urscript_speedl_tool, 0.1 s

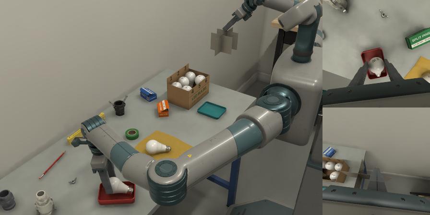R 327 708 1759, -51 77 39, 60 0 80, 0. L -219 934 868, 9 100 0, 6 0 100, 60. Base. Camera 993, -2 57 82, 100 3 0

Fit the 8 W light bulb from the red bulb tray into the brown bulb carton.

speedl(in_tool([0.000, 0.000, 0.000, 0.00, 0.00, 0.00]), a=5) # right
rq_move(255) # right
speedl(in_tool([-0.035, -0.009, -0.041, -0.01, -0.62, 0.00]), a=5) # left
rq_move(137) # left
set_base([0.000, 0.000, 0.00])
